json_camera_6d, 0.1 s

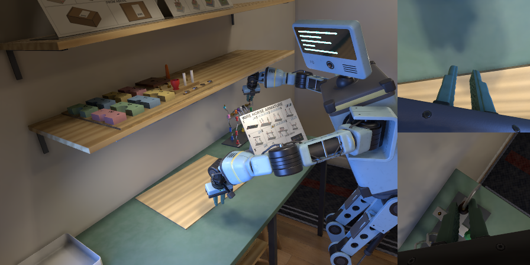R 354 -232 2109, 2 60 80, 99 -15 9, 15. L 92 312 1362, 5 78 62, -94 24 -23, 20. Base. Camera 916, -12 -91 -40
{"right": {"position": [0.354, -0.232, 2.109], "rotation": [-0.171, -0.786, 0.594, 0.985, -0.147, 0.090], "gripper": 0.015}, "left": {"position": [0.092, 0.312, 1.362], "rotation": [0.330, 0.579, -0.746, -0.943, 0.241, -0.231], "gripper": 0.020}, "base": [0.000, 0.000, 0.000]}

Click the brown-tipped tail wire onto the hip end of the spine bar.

{"right": {"position": [0.354, -0.231, 2.114], "rotation": [-0.171, -0.787, 0.593, 0.985, -0.147, 0.090], "gripper": 0.000}, "left": {"position": [0.092, 0.313, 1.362], "rotation": [0.330, 0.579, -0.746, -0.943, 0.241, -0.231], "gripper": 0.020}, "base": [0.000, 0.000, 0.000]}
